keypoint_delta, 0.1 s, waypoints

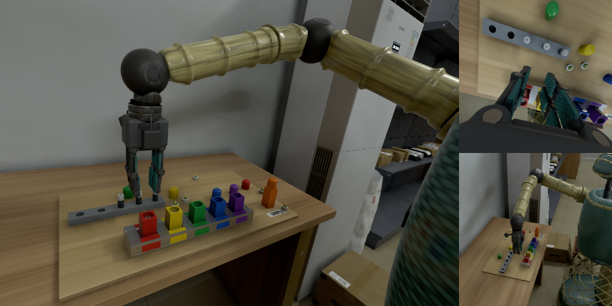R -158 241 466, 1 100 0, 82 -1 57, 30. Camera 355, 4 30 95, 99 -13 0

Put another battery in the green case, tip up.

R443509527499501500499501500
